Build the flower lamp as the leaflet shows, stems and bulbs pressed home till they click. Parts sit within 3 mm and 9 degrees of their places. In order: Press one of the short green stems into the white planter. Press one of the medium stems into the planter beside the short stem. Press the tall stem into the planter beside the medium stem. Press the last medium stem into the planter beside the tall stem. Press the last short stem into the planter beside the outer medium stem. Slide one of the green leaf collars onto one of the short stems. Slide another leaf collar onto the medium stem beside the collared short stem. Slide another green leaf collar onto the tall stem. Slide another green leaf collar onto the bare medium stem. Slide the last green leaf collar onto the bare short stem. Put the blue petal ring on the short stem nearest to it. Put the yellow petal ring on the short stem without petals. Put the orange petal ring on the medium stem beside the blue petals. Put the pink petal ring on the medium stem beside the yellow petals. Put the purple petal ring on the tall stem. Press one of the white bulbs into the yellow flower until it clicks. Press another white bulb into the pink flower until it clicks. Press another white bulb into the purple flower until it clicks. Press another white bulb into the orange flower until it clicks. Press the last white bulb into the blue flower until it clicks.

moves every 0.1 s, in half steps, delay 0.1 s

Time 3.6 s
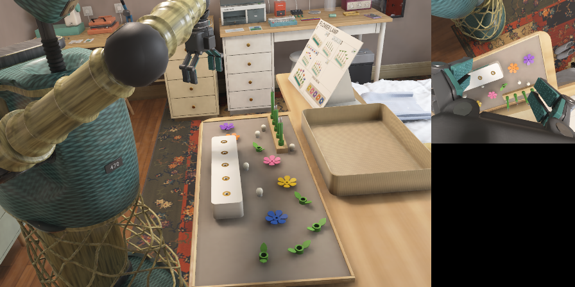C529 R478602544500600500561500580112e458548426

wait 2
R502500498 B500500501
R503500496 B499500503
R503500494 B498500505
R503500494500502500500 B498500506
R503500492 B498500507
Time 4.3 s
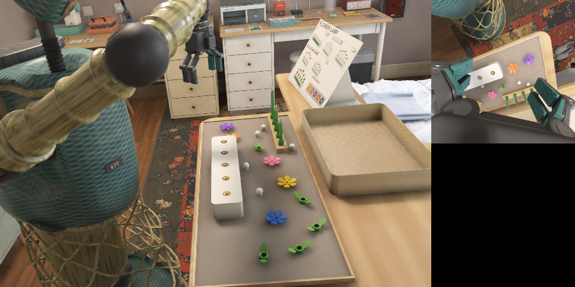C529 R479602545500600500560500580112e458548426

R506500489500502500500 B498500508
R508498487500502500500 B497500510
R508498485500504500500 B496500511
R509500483 B496500512
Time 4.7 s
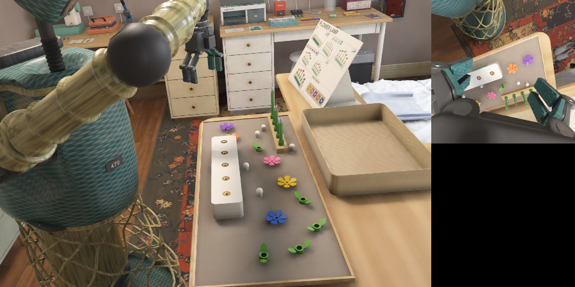C529 R478602545500600500559500580112e459549427

R509500479500504500500 B496500514
R512500476500506500500 B495500515
R512500476 B495500516
R512500474498506500500 B495500517
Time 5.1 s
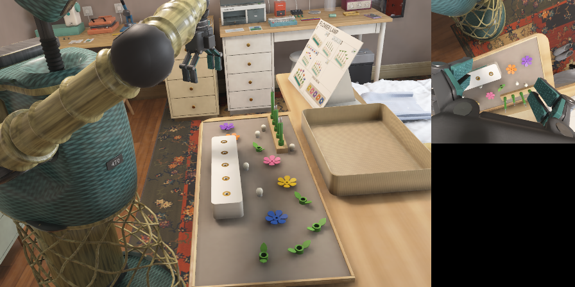C529 R478602546500600500559500581112e460549428

R515500470500506500500 B494500518
R515500468500506500500 B494500519
R515498468500506500500 B494500519
R518498466500508500500 B493500520
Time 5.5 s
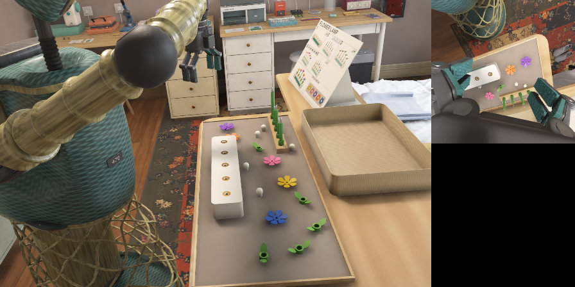C529 R478602547500600500558500582112e462550429

R518500464500508500500 B493500521
R518500464498508500500 B493500522
R520500463498508500500 B493500523
R520500463500508500500 B493500524
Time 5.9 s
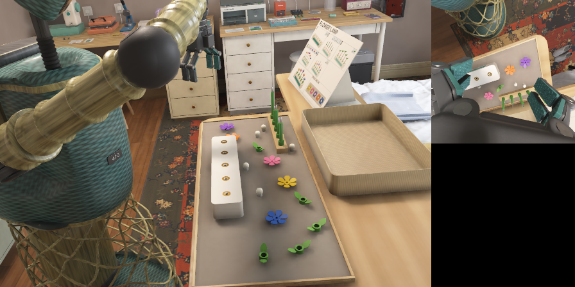C529 R478602548500600500558500582112e463551429

R521500459500508500500 B492500524
R521500457500510500500 B492500524
R521498457500510500500 B492500524
R521498457500508500500 B492500524
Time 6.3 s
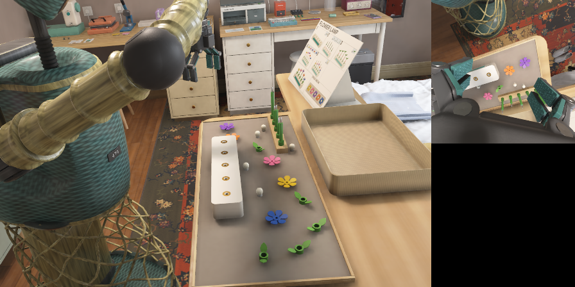C529 R478602549500600500557500582112e465552430

R521500457500510500500 B492500525
R521500457498510500500 B493500525
R523500457498510500500 B492500525
R523500455500510500500 B492500525
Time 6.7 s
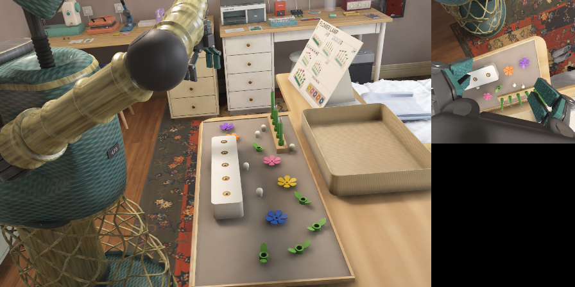C529 R477602550500600500557500582112e467553431

R519498454500510500500 B492500525
R521500455500508500500 B492500525
R521500457500508500500 B492500524
R521500457498510500500 B493500524
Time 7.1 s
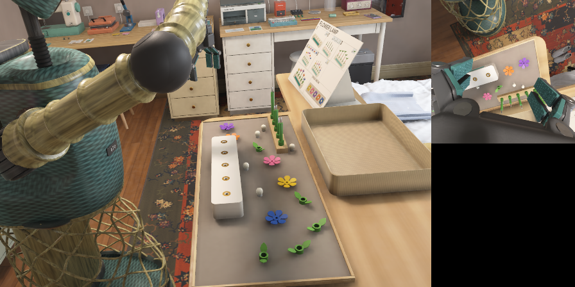C529 R477602550500600500557500582112e468554431

R521500457498510500500 B493500523
R523500459500510500500 B493500523
R519498458500508500500 B493500522
R519498458500508500500 B493500521
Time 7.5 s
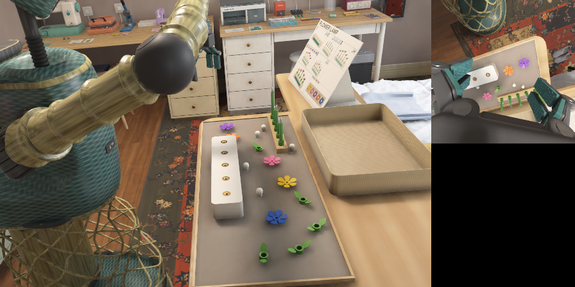C529 R478602550500600500557500582112e470555431

R518500460500508500500 B493500520
R518500462498508500500e493510467 B494500520
R516500464498508500500 B494500519
R516500466500508500500 B494500518
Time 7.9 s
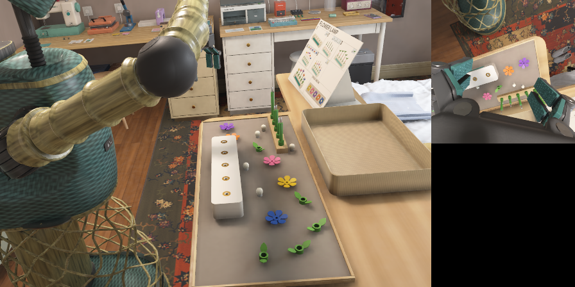C529 R478602550500600500557500582112e471557431

R514500466500508500500 B494500517
R515498468500508500500 B495500516
R515500470500506500500 B496500515
R513500472500506500500 B496500513
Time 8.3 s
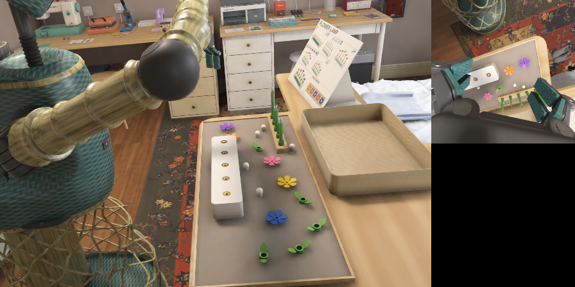C529 R477602550500600500557500582112e471558430

R510500473498506500500 B496500512
R510498475498506498500 B496500511
R509500479500504500500 B497500510
R507500479500504500500 B497500508
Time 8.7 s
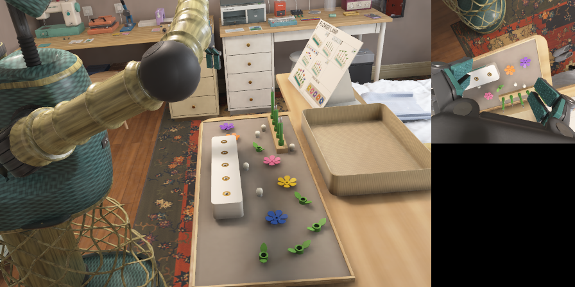C529 R478602549500600500558500581112e472558430

R507500481500504500500 B498500507
R504498485500504500500 B498500506
R506500489 B498500504
R504500490500502500500
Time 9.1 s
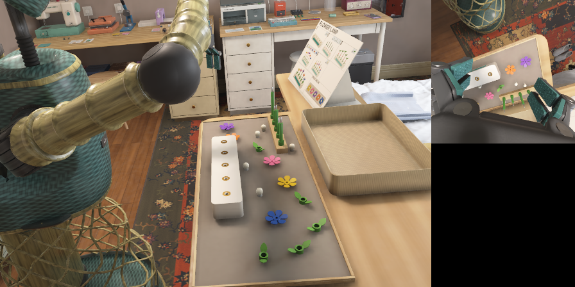C529 R478602548500600500559500581112e472559429

R502500490 B500500501
R501500492500502500500
hold
R498498498
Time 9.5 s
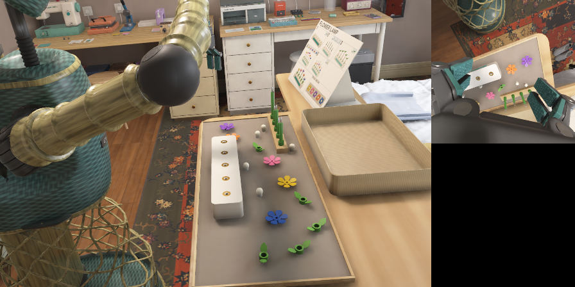C529 R478602546500600500559500581112e471559427

hold
R500500500
hold
hold
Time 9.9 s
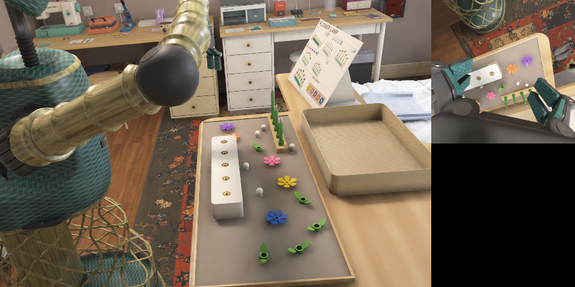C529 R478602546500600500559500580112e471559427

hold
hold
Re492484499
Re476458498
Re466442499
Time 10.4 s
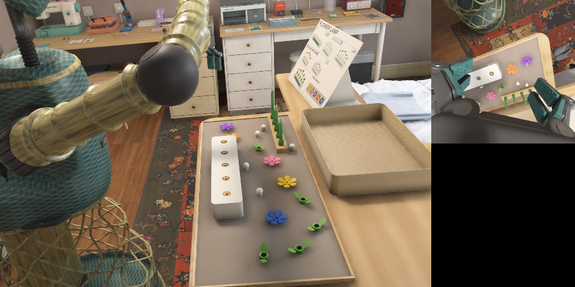C529 R478602546500600500559500580112e470558427

Re464440500
Re463440502
Re461442504
Re461442506
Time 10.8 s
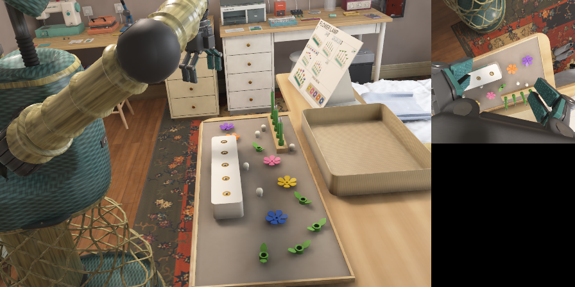C529 R478602546500600500559500580112e463545427

Re460444508
Re458444509
Re457446513
R500498500e457448515
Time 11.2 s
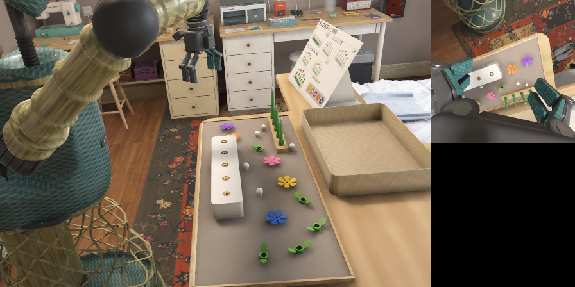C529 R478602546500600500559500581112e454533429

Re457448517
Re456448521
Re456450523
Re455452525
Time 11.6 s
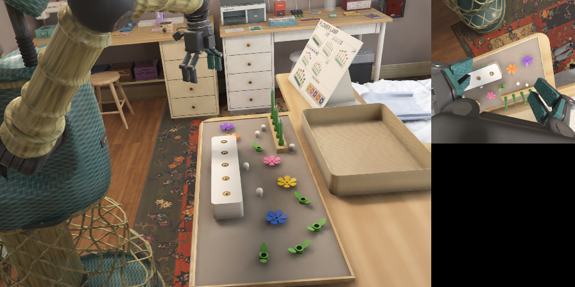C529 R478602546500600500559500581112e445522433

Re458458524
hold
hold
R502500498
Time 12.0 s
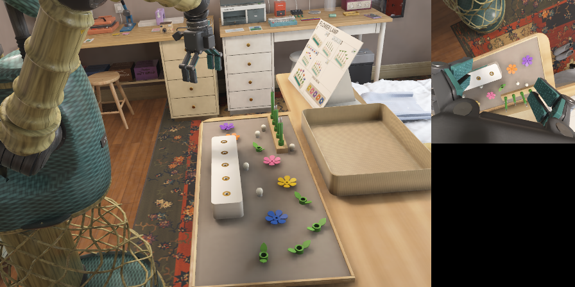C529 R478602546500600500559500581112e437514437

hold
hold
R529512511500504500490
R559524522500510500475e529510537
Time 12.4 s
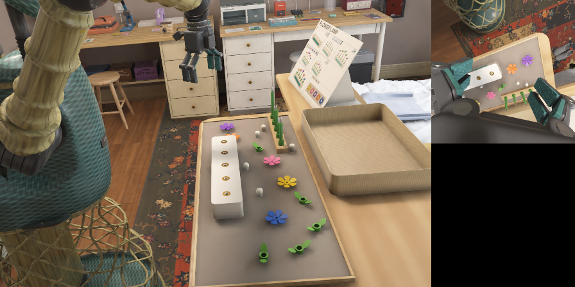C529 R478602546500600500559500581112e437514437

R584534530500514500500
R592536535500518498475
R596538534500520498500
R600538534500520498481e548528564
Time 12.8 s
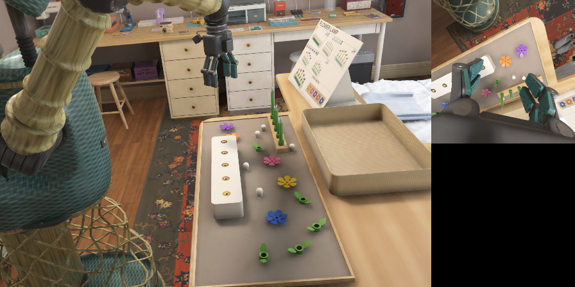C529 R494608552499600500567500574076e446518447

R600540536500520498500e546530566
R598538536500520498485e546536564
R596540534500518498500e547542562
R594540533500514498488e545544560
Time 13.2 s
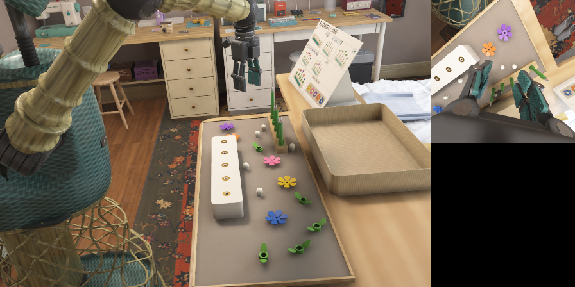C529 R515617559499600500577501563047e456525461

R582540529501514496500
R565536523501514496490
R542530515500510498500
R523524508500508498500
